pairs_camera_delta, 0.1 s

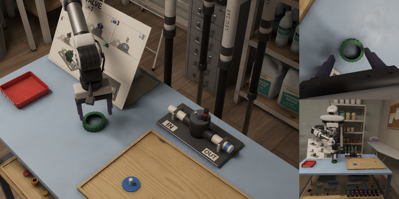R -175 45 1355, 0 74 67, -96 19 -20, 82. Base. Camera 1018, -1 -73 -69

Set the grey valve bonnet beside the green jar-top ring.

position x=+39 y=-19 z=-25 rotation rx=-3.5 ry=+1.1 rz=+0.3 grip=-40 | base forward=+0 left=+0 turn_left=+0.0
